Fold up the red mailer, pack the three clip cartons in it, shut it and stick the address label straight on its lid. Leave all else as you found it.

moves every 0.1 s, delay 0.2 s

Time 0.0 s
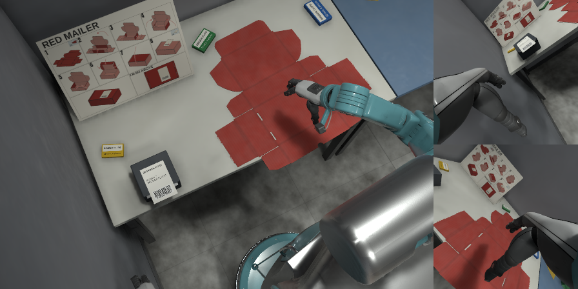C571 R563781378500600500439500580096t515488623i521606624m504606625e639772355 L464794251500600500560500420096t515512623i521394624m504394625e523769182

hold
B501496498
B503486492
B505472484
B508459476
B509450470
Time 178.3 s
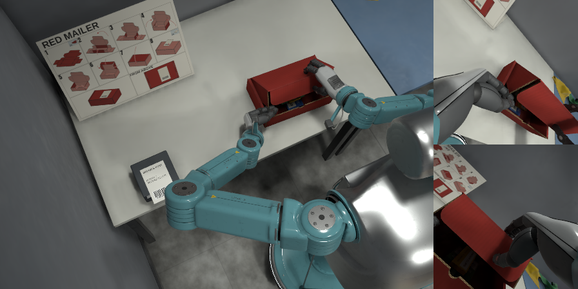C571 R576797409474584547459446573042t514516624i521573625m504573625e668791382 L547811389579524557557437448000t516460625i521449626m504455623e485748302

L485496488
L470494483e493485472
L464490479
R500503499501500501500t501506499i500494499m500497499 L465487478
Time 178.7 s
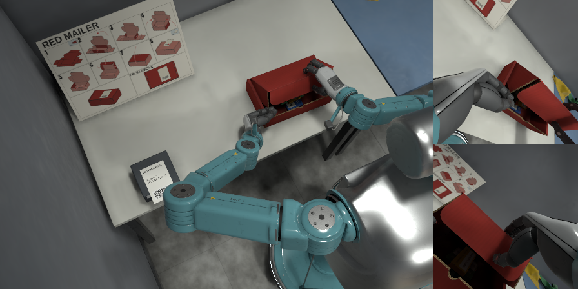C571 R576798409473583549459444572041t514517624i521573625m504573625e669791382 L545810387579524557557436448000t516460624i521449626m504452625e484747298

R502510495507501504500 L470486480
R504517491513501507500e513509488 L475487483
R505521489516500509500 L480489487
R504522490516500509500 L485491490
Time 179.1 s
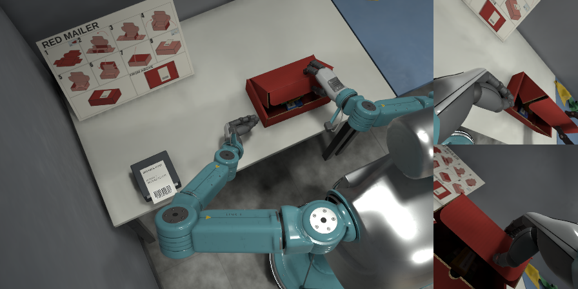C571 R576799408471580552461441570040t514517624i522573625m504572625e670792381 L530805378579523557557436448000t515460624i521449626m504452625e482739284

R503522491515500508500 L492495495
R503520492513499507500
R501512496508499505500
R500505498
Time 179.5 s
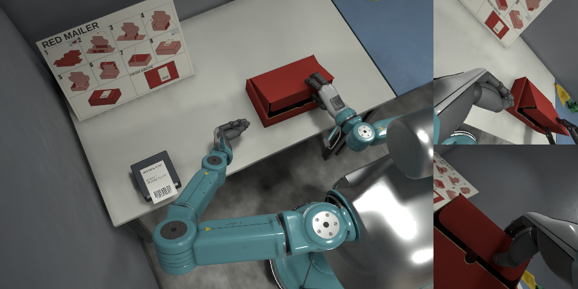C571 R577807404462561570470421553039t514518624i522572625m504572625e676797373 L524802374579523557556436448000t515460624i521449626m504452625e482735277

hold
hold
hold
R500500500
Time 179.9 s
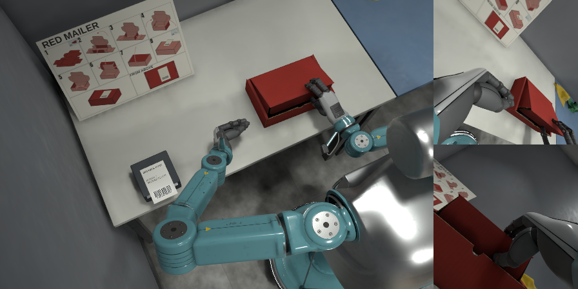C571 R578809404460556572473417549039t514518624i522572625m504572625e676797373 L524802374579523557556436448000t515460624i521449626m504452625e482735277

R500499500495500497500t502505500
R499498500490499494500
R499497500486498492500
R499497500484498491500i499494500m500497500e497495510
R500497499484499490500
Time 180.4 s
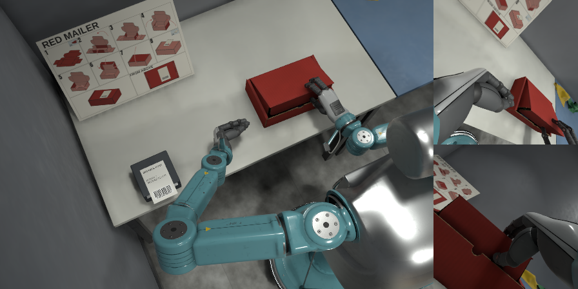C571 R577809403462565566468424557039t515519624i522572625m504572625e676797373 L524802374579523557556436448000t515460624i521449626m504452625e482735277

R500498499484500490500t500506499m500497500
R500499498484500490500i500494499m500496500
R501501498484500490500t499504500
R501503499484500490500t499501500m500498500e487494509
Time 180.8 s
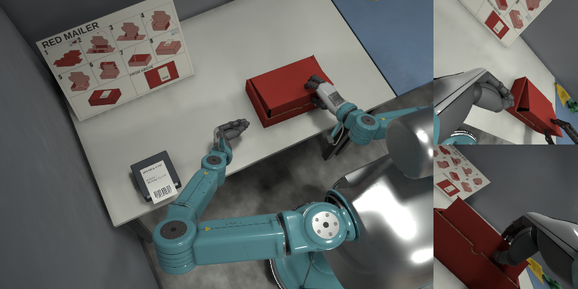C571 R578808402472583548458445572032t516523624i521570626m504570625e674795377 L524802374579523557556436448000t515460624i521449626m504452625e482735277

R500504499483500490500
R500505499483500490500t500497500i500505500m500504500
R500507498484500490500t500495501i500508500m500506500
R500508499485500491500i500508500m500506500
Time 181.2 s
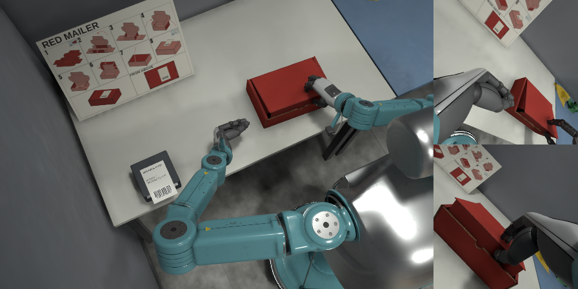C571 R578810401485595526452470582028t515525624i521567625m504568625e668793380 L524802374579523557556436448000t515460624i521449626m504452625e482735277

R500509500486500492500i500506500m500505500
R500511500489500493500
R499511500492500495500m500502501
R500507500m500500501
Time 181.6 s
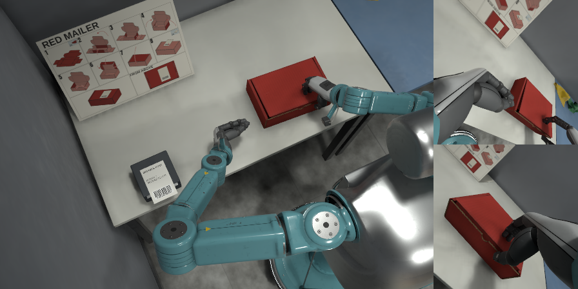C571 R579813400497600505449494586040t515520625i521575625m504575625e663792381 L524802374579523557556436448000t515460624i521449626m504452625e482735277

R500503500i501499501m500498501
hold
Ri501498501m500498500
Ri500498500m500498500
Ri500498500m500498500
Ri500497500
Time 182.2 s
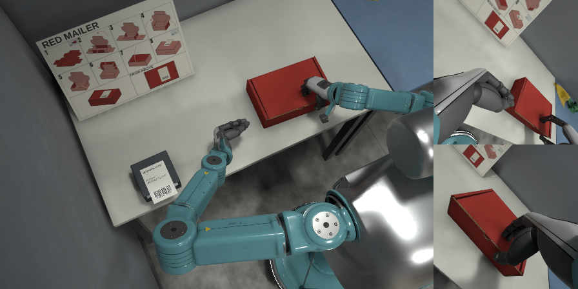C571 R579815400499600501449499586040t515520625i521576626m504574625e661792381 L524802374579523557556436448000t515460624i521449626m504452625e482735277

R500503500499500499500 L500500501500500499500
L500498503500498498500
Ri500496500 L499496507499496496500
R501503499i500497499m500501500 L498494511499494493500
Ri500496499 L498492515499491490500
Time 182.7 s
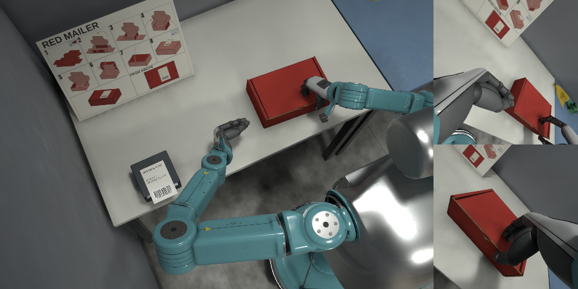C571 R579815400500600500450500586039t515520625i521575626m504573626e661791381 L524801375578522558556435449000t515460624i521449626m504452625e482735277

L498491518499489488500
L498489520499487485500
L498488522498485482500
L498486524498483479500
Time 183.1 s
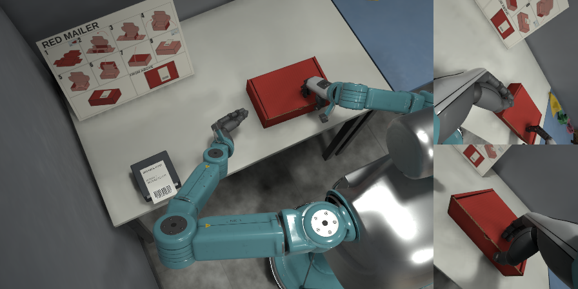C571 R579815400500600500449500586038t515520625i521571625m504574625e661792381 L523797382572511568552426458000t515460624i521449626m504452625e482736280

Ri500501500m500499500 L498486525497482476500
L497487525497481473500e501512512
L497487525496480471500e502516511
Ri500502500 L497489523495479468500e503518510
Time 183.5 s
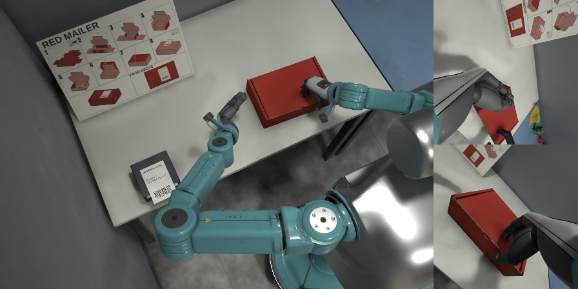C571 R579815400500600500449500586038t515520625i521571625m504574625e661792381 L521791393554494584533410472000t515460624i521449626m504452625e482739285

L497491521494478465500e504519510
L496493518494477462500e505521509
Ri500502501 L496496515493476460500e505521508
L496499512491476458500e506523506
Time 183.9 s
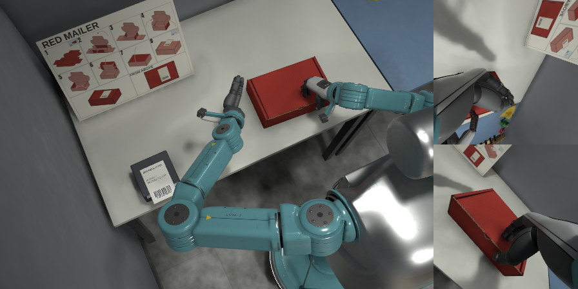C571 R579815400500600500449500586038t515520625i521572625m504574625e661791381 L518786403519483597493401484000t515460624i521449626m504452625e483747289

L496501508491477456500e508525504
L496504503490477455500e509526501
L497506499489477455500e510526499
L498507496489477454500e512526497
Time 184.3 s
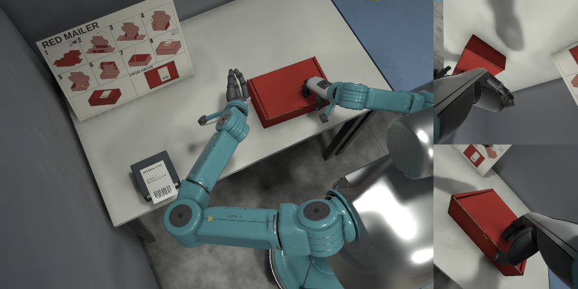C571 R579815399500600500449500586038t515520625i521573625m504573625e661792381 L515786407477498597440421485000t515460624i521449626m504452625e486756292

Ri500502500 L498508493489478454500e513526494
L498508489489479455500e513525492
Ri501503500 L498508486488481457500e513523490
L498507484488482458500e513521488
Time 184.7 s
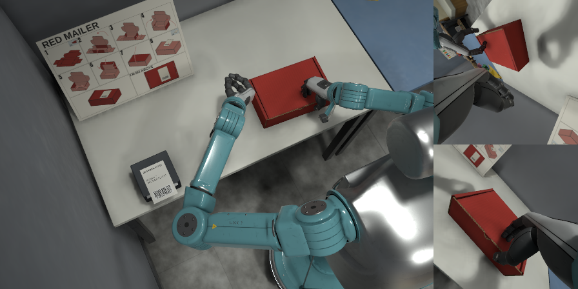C571 R579815399500600500449500586038t515520625i521573625m504573625e661791381 L514791404459538583410470469000t515460624i521449626m504452625e490767291

L498505483489483460500e514520487
Rm500501501 L497504482490484462500e514519486
Ri500502501 L496503481491485465500e513517486
L496501481491487468500e512514486
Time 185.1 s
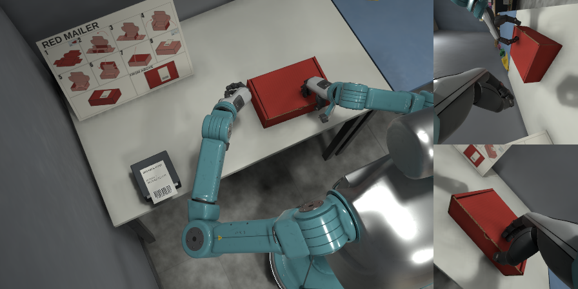C571 R579815399500600500449500586038t515520625i522573625m504573625e661791381 L514795396474573564417518447000t515460624i521449626m504452625e496776286

Rm500501500 L495500482492489472500e511512487
L495500483493490475500t500497499e511510488
L495500485494491478500e510508488
L496499487496493482500e508506490
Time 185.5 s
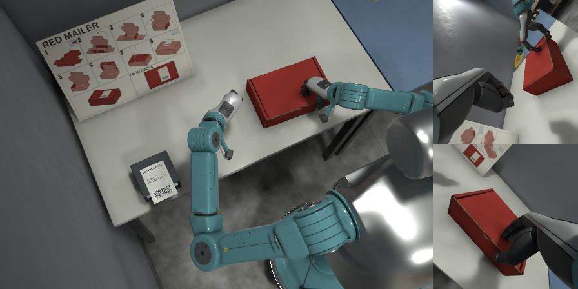C571 R579815399500600500449500586038t515520625i521573626m504573625e661792381 L513796387500586551443542430000t515460624i521449626m504452625e501782280

Ri500503500 L497499489497495486500e506505492
L497499492497496490500e505504494
L498499495498498494500
L499500498499499497500
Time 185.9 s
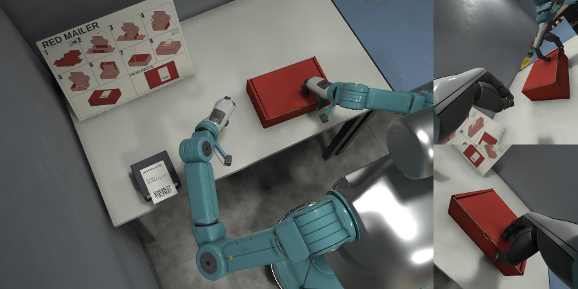C571 R579815399500600500449500586039t515520625i521573625m504574625e661792381 L512795382518587546462549422000t515460624i521449626m504452625e505785275

hold
Rm500499500
Ri499502501
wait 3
L500500501
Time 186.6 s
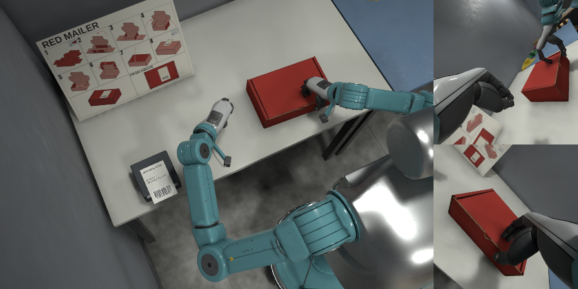C571 R579815399500600500449500586038t515520625i521573626m504573625e661791381 L511795381520587545465550421000t515460624i521449626m504452625e505786274

Ri500503500
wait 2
R501501501t500501500i501501500 L499500498501500500500
R501490501t500506500i501496500m500495500 L493502488503498499500t500499499i500500499m500498500
R500478502500499500500i500495500 L487504475506496497500t499505500i500493501m500491501
R500472505500494500500t500506500i500495500m500495500e498488515 L481504463509494495500t499512500i501487500m500485500
R501474509500488500500t500505500i500495500m500495500 L478506456510493494500t500513500i500486500m500485500
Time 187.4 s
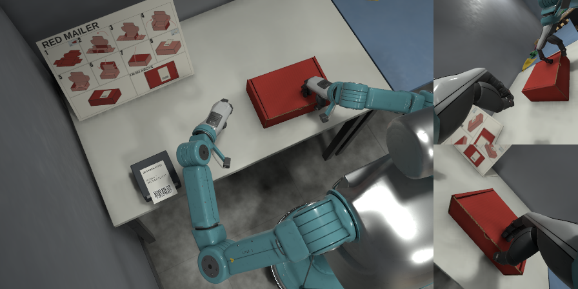C571 R579814400500600499449501586037t515521625i521573625m504572625e660791382 L510796379520586547466551421000t515460624i521449626m504451625e506786272

R503483513500485500500t500505500i500495500m500495500 L476507453511493494500t500509500
R503492515500483500500t500505500i500495500m500495500 L475507451511493494500
R503497515500482500500t500505500i500495500m500495500 L475507450511492493500
R502498515500482500500t500505500i500495500m500495500 L475508451511492493500
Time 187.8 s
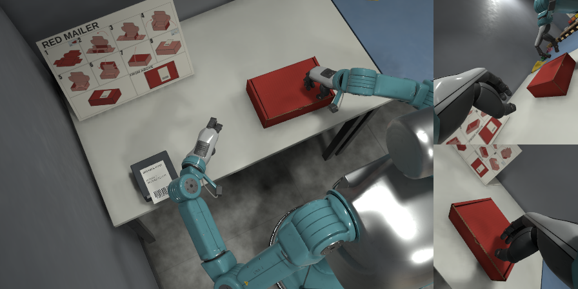C571 R579804403500600500437500578023t516528625i521566625m504565625e661786388 L501797362522576561478565427021t515472624i521435625m504435625e518790256

R502497515500482500500t499505500i500495500m500495500 L475508451511492494500
R503497515500482500500t499505500i500494500m500495500 L475507451511493494500
R503497514500482500500t500505500i500494500m500495500 L476507451512493493500
R502497514500483500500t500505500i500494500m500495500 L476508452512493493500
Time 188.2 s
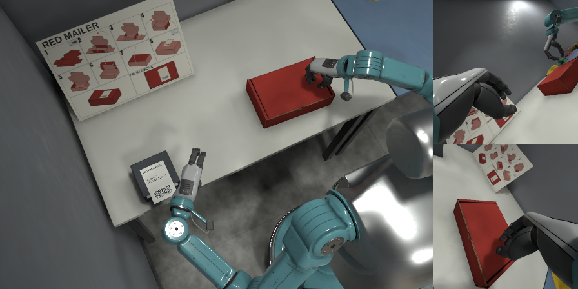C571 R581802409501600500419501559011t516534625i521560626m504559625e667782392 L490799342520563575493577437024t515473624i521434625m504434625e532793249

R502497513500484501500t500506500i500494500m500495500 L475508452511492493500
R502497512500485501500t500505498i500496498m500498499 L475509453511492493500
R502498511500487500500t502518493i499488495m500494497 L477515460511493494500
R502498509500489500500t504531485i498479490m501490495 L479523470509495495500
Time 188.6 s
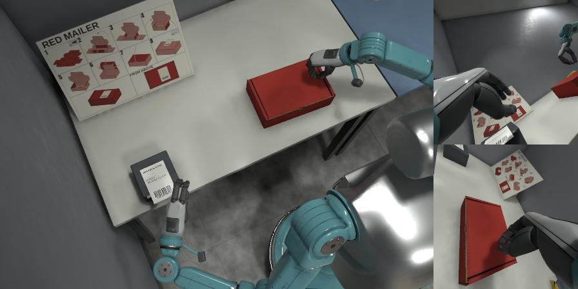C571 R582801415500600500407500536000t515540625i521554626m504553625e671778395 L479802321516548586507587451024t515473624i521434625m504434625e537795249

R502499508500492500500t503524489i498484493m501492497 L483529489505497497500
R501499506500494500500t503514494i498489495m500496498 L489531507
R500499503500496500500t501504498i500494498m499499500 L492524517
Rt501499500i501498500m499501501 L492515518
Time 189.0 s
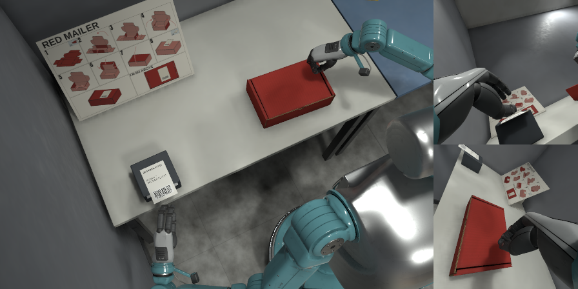C571 R583800419500600500402500520000t514546623i521552625m505550624e672775397 L470810309512535593517592463024t515473624i521434625m504434625e532795253

R500500500 L495507512
Rt500500499i500498499m500501500 L498502505
Rt500501499i500498499
hold
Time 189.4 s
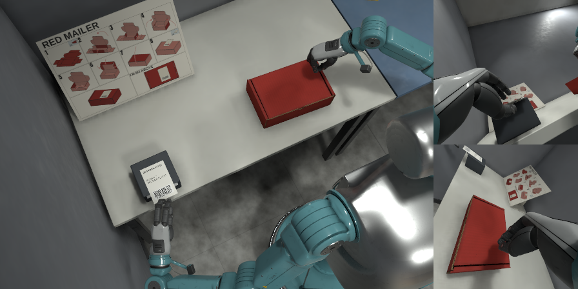C571 R583800420500600500401500517000t514543624i522552626m504551625e672774398 L468817315512535593517592464024t515473624i521434625m504434625e526796260

hold
hold
Rm500499500
R500501500
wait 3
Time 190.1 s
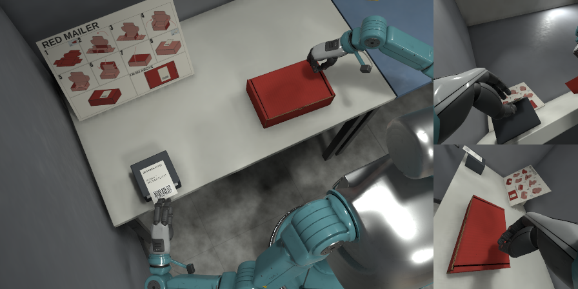C571 R583800420500600500401500517000t514542623i522552626m504551625e672774398 L468817315512535593517591463024t515473624i521434625m504434625e526796260

L496500508t500495500i500505500m500505500
L492500515e492498506
R500500500 L493500514t500495500i500505500
Rt501502500 L495500509t500496500i500506500m500505500
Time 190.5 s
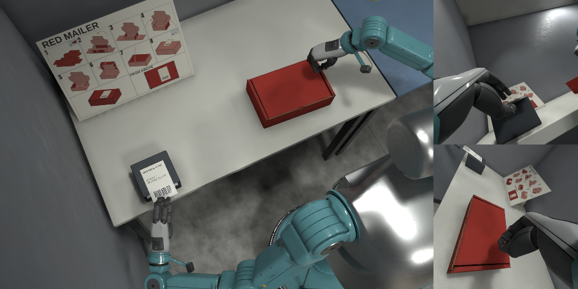C571 R583800420500600500401500517000t514542623i522552626m504551625e672774398 L466817317512535593517591463020t515471624i521436626m504436625e526796260

L497499507t500496500i500505500m500505500
L497500506t500496500i500506500m500505500
Rt501503499i499498499 L498500504t500496500i500506500m500505500
Lt500496500i500506500m500505500
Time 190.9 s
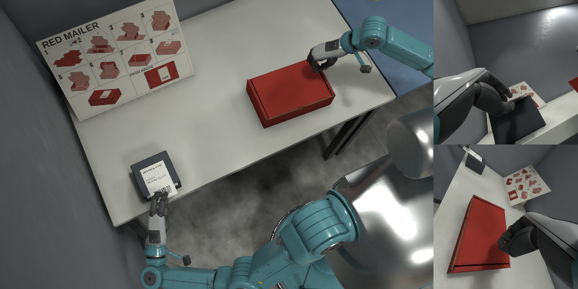C571 R583800420500600500401500517000t514542624i522552626m504551625e672774398 L465817321512535593517591463008t515466624i521442626m504442625e523796263

Lt500496500m501500500
Lt500498499i500503499m500501499
Lt501494498i499504498m500503499
L500499501t501490496i499507497m500505498
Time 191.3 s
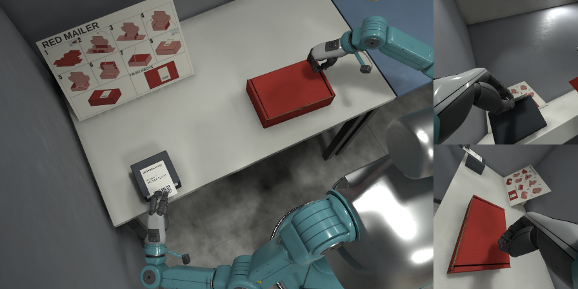C571 R583800420500600500401500517000t514543623i521552625m504551625e672774398 L464817322512535593517591463001t515463625i521448626m504445626e523795263

L500492500t501488496i499508497m500506498
L500483499t501488496i499508497
L501474498
Rt501502499 L501469496i499509496
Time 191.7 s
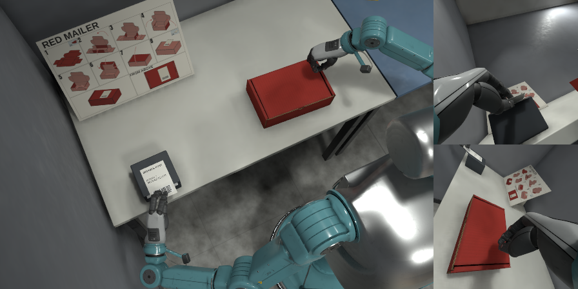C571 R583800420500600500401500517000t514543623i521552625m504551625e672774398 L464814322512535593517591463000t515461624i521449625m504447625e524796262

L502468496
L502468496t501492497i500507497
L502470496t501494498i500506498m501502499e505496487
L502475497e503495489
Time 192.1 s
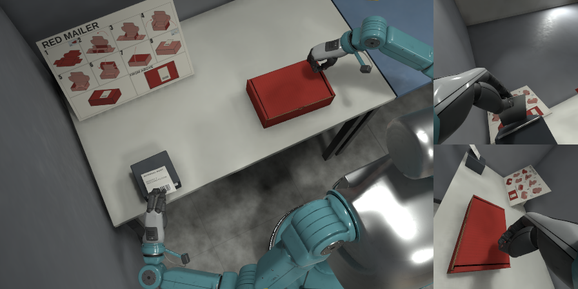C571 R583800420500600500401500517000t514542623i521552625m504551625e672774398 L465802321512536593517591463000t515460624i521450625m504448625e527796257

L501485498
hold
hold
hold
